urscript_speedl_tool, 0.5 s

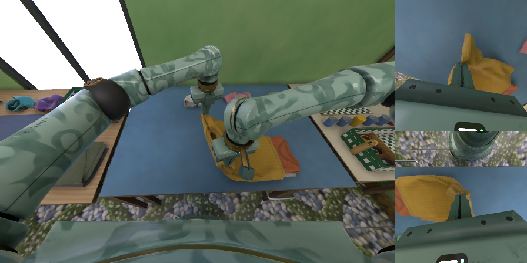R 98 405 171, 0 100 -2, -97 0 -26, 2. L 33 405 394, 0 100 0, 96 0 27, 3. Base. Head 0 54. Camera 1369, 0 81 58, 100 0 0

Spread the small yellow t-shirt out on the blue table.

speedl(in_tool([-0.002, -0.002, -0.006, 0.00, 0.00, -0.03]), a=5) # right
rq_move(255) # right
speedl(in_tool([0.005, -0.004, -0.008, -0.01, -0.01, -0.03]), a=5) # left
rq_move(255) # left
set_base([0.000, 0.000, 0.000])
set_head([0.00, 0.00])
